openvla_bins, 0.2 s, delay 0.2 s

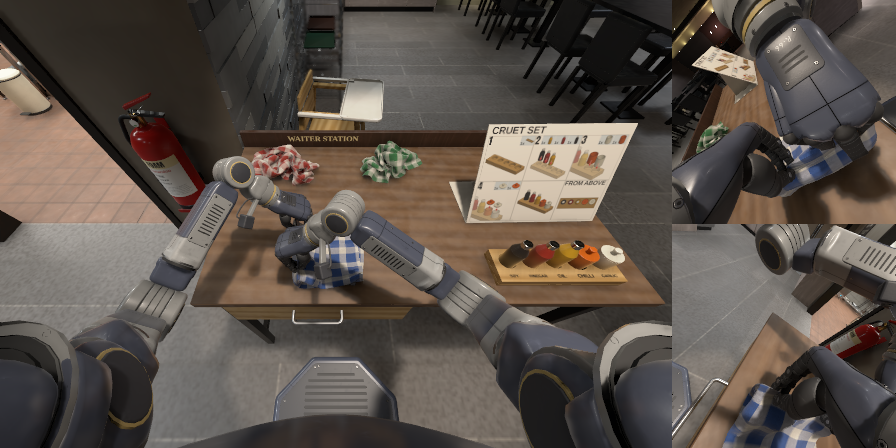R -100 105 610, 0 58 81, -100 -7 5, 0, tips 14 36 125, 25 49 125, 6 52 127, -10 43 56, -22 42 51. L -101 19 672, -1 58 81, -100 6 -5, 0, tips 16 -37 124, 23 -52 125, 6 -51 125, -10 -43 56, -22 -42 51. Base. Head 0 54. Camera 1452, 0 -58 -81

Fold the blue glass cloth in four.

115 135 138 128 128 128 0 128 128 128 128 128 128 128 128 128 128 128 128 128 128 128 115 135 138 128 128 128 0 128 128 128 128 128 128 128 128 128 128 128 128 128 128 128 128 128 128 128 128
